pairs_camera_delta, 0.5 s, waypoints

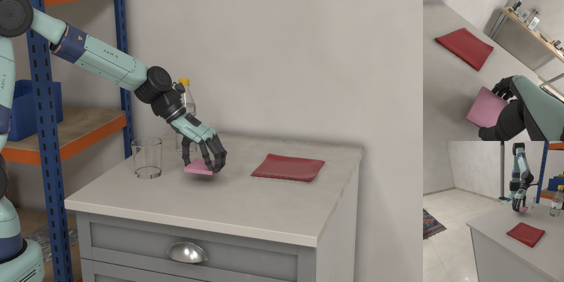R -21 57 1602, 6 93 36, 94 7 -34, 71, tips 15 5 124, 21 90 125, 4 91 125, -13 91 122, -27 83 111. Camera 1489, -2 -95 -31

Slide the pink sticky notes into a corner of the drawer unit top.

position x=+118 y=+41 z=-152 rotation rx=+0.1 ry=+0.4 rz=+0.3 grip=-15 thumb thumb_x=+1 thumb_y=+25 thumb_z=-2 index index_x=+0 index_y=-13 index_z=+0 middle middle_x=+0 middle_y=-5 middle_z=+0 ring ring_x=+0 ring_y=-3 ring_z=+0 little little_x=-1 little_y=+3 little_z=-2
